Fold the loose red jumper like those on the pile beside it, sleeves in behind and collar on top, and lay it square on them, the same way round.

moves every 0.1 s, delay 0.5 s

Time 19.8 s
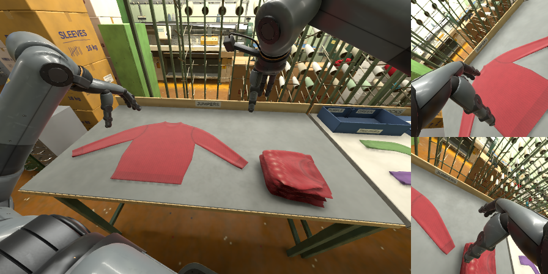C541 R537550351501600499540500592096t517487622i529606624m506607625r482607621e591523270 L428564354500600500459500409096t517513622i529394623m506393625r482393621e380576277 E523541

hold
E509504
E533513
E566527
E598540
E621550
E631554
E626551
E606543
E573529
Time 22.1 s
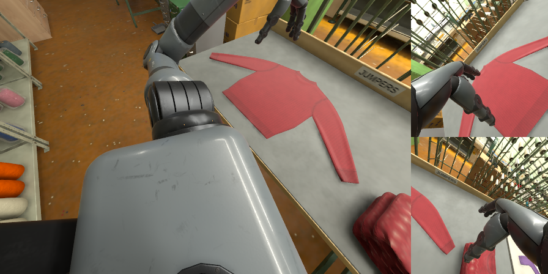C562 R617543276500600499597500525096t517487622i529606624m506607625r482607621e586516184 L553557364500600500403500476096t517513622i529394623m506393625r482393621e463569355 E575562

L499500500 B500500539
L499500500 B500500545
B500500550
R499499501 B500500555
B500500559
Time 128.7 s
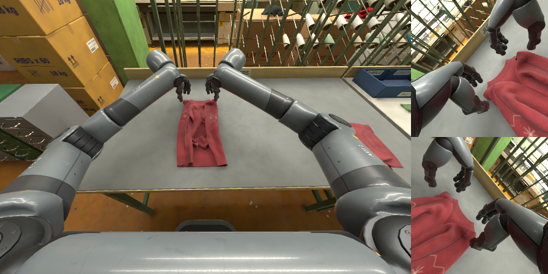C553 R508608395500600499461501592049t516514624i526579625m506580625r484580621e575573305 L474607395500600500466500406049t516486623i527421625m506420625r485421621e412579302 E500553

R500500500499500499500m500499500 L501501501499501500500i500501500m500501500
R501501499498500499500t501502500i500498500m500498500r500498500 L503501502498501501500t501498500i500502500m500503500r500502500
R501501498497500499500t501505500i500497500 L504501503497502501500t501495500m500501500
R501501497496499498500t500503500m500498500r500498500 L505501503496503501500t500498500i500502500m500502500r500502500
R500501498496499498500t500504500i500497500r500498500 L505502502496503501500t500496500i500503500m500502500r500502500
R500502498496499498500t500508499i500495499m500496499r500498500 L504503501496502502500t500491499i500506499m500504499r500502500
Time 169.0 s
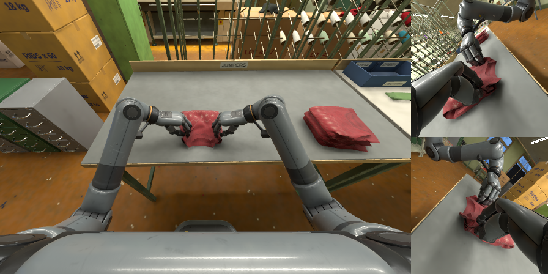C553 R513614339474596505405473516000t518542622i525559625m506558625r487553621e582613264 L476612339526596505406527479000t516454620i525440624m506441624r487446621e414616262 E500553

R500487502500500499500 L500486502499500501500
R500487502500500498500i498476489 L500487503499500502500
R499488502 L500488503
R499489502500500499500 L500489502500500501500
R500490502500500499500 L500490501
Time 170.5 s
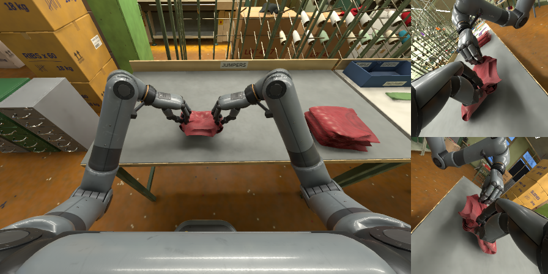C553 R513599341479598504404479517000t518542622i525558625m506558625r487552621e582607275 L476597342520598504404521479000t515454620i525441624m506441624r487446621e413610274 E500553

R500483499e499482500 L500483500e501483500
R500478499e500479501 L500478499e500479501
R500473500e500476503 L500473500e500477503
R500474500e500477503 L500474500r500501500e500477503
R500478500e500479501 L500478500e499479501
R500482500e500480500 L500482500e500480499
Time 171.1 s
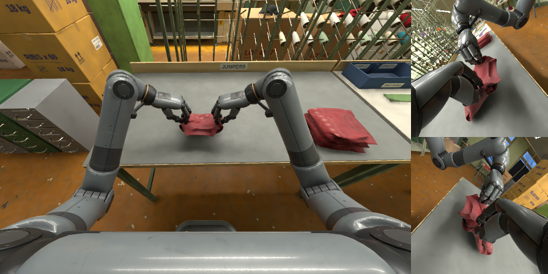C553 R513598342479598504404479517000t518542622i524558625m506558625r487551621e581607275 L476597342521598504405521479000t515454620i525441624m506441624r487446621e414610274 E500553

R500481500e500480500 L500481500e500480499
R500480500e500479501 L500479499e500480500
R500478499e500479501 L500478499e500480500
R500479499e500479501 L500479500e500479500
R500479500e499479501 L500480500e500479500
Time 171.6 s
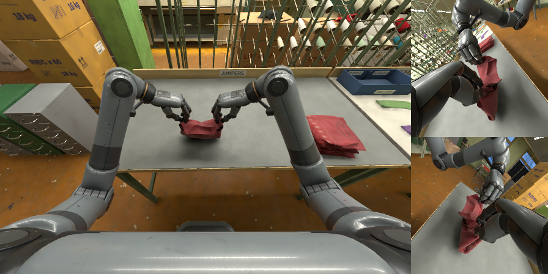C553 R513597342479598504404479516000t518542622i524558625m506558625r487551621e581606276 L476595342520598504405521479000t515454620i525441624m506441624r487447621e414609275 E500553

R500480500e499479500 L500480500e500480500
R500481500e500480500 L500481500e500480499
R500481500e500480500 L500480500e500480499
R501479500e500479501 L500479499e500480500
R500479499e500479501 L500479499e500480500
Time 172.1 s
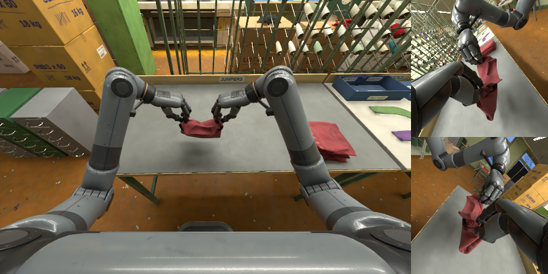C553 R513597341479598504404479516000t518542622i524558625m506558625r487551621e581606276 L476595342520598504405521479000t515454620i525441624m506441624r487447621e414609275 E500553

R500481499e500480500 L500481500e500480499
R500484500e500481498 L499484500e500481497
R500490500e500485498 L500490500e500486497
R500496499e500494499 L500496500
Re499499500
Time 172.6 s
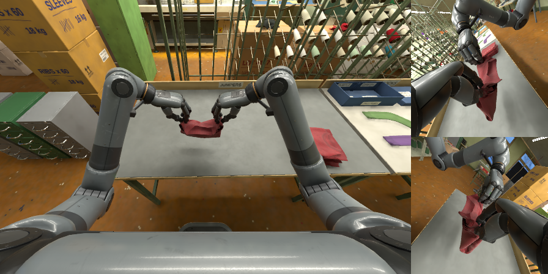C553 R513597341479598504404479516000t518542622i524558625m506558625r487551621e581606276 L476595342520598504405521479000t515454620i525441624m506441624r487447621e414609275 E500553

hold
hold
hold
hold
hold
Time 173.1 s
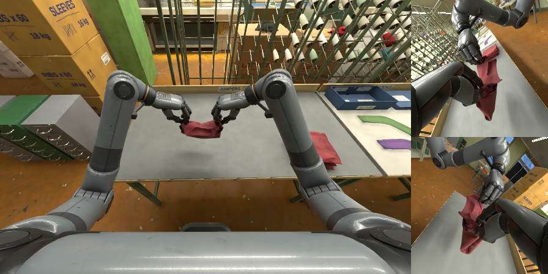C553 R513599341479598504404479517000t518542622i524558625m506558625r487551621e581607275 L476597342520598504404521479000t515454620i525441624m506441624r487447621e414610274 E500553

hold
hold
hold
hold
hold
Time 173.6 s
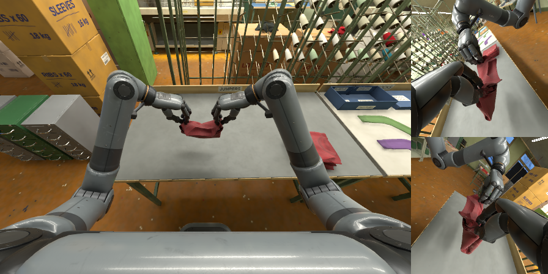C553 R513599341479598504404479517000t518542622i524558625m506558625r487551621e581607275 L476597342520598504405521479000t515454620i525441624m506441624r487447621e414610274 E500553

hold
hold
hold
hold
hold
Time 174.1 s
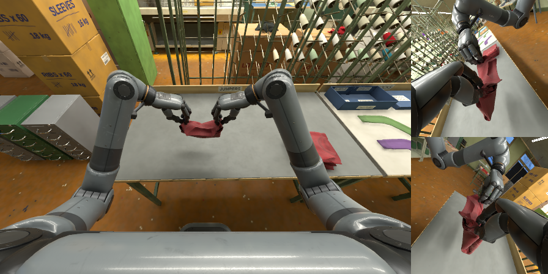C553 R513599341479598504404479517000t518542622i524558625m506558625r487551621e581607275 L476597342520598504405521479000t515454620i525441624m506441624r487447621e414610274 E500553

hold
hold
hold
hold
hold
